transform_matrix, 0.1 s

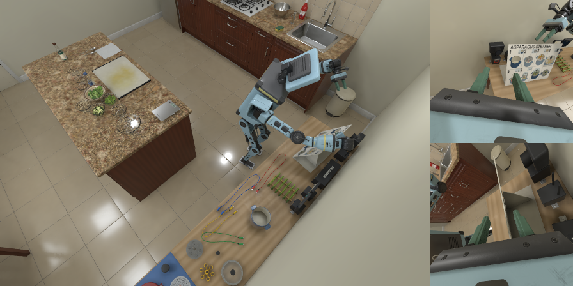R 634 -98 295, -14 73 -67, 83 -29 -48, 51. L 501 300 391, 66 -54 -52, -64 -77 -1, 50. Base. Camera 322 -1314 1643, -29 43 -85, 85 53 -2
right matrix: 0.542 0.829 -0.138 0.634 0.622 -0.285 0.729 -0.098 0.565 -0.481 -0.671 0.295; gripper: 0.051
left matrix: 0.396 -0.641 0.658 0.501 -0.340 -0.768 -0.543 0.300 0.853 -0.008 -0.522 0.391; gripper: 0.050
base: 0.000 0.000 0.000

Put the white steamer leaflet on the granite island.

right matrix: 0.528 0.828 -0.188 0.627 0.683 -0.283 0.673 -0.093 0.504 -0.484 -0.715 0.266; gripper: 0.046
left matrix: 0.396 -0.641 0.657 0.502 -0.340 -0.768 -0.544 0.301 0.853 -0.008 -0.522 0.391
